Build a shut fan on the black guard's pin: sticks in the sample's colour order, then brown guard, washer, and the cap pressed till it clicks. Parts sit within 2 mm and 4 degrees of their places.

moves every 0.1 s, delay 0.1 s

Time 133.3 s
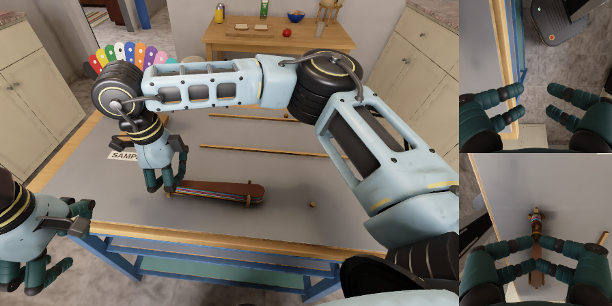C548 R468596322518598498510500599005t519491609i519512609m481506608r481494607e534543330 L432592284500600500489500401028t519522609i519478608m481478609r481523609e377540230 E476548

Rt500503499i500494497m500497499r500502499
R501502500t500502500i500496498m500499500r500501500
Ri500496497
Rt500502499
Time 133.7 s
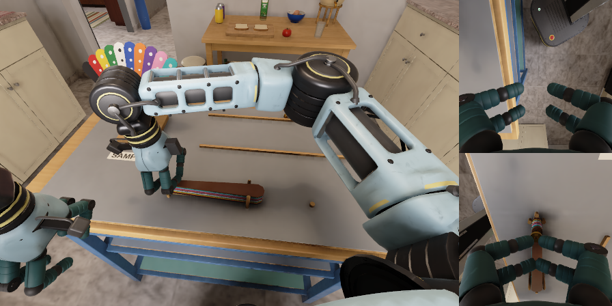C548 R467597322517598498510500599005t519490610i519511609m481507608r481494608e534544329 L432592284500600500489500401028t519522609i519478608m481478609r481523609e377540230 E476548

Rt500502498
hold
hold
hold
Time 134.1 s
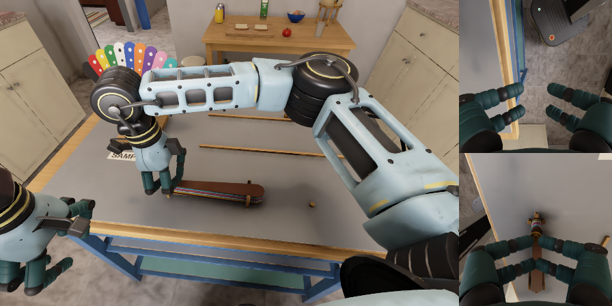C548 R467597323517598498510500599005t519490610i519511609m481507609r481494608e534544329 L432592284500600500489500401028t519522609i519478608m481478609r481523609e377540230 E476548

R502499499
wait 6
R502500500
R502500501
Rt500503498i500497499
